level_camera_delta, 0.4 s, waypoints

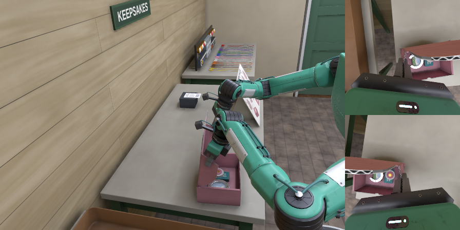R 136 649 1068, -36 93 0, -9 -4 100, 2. L 87 648 827, -33 93 15, 50 4 87, 2. Base. Camera 861, -4 46 89, 100 8 0

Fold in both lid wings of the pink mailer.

R532521478496538533498 L537521507517461529498 B500500500
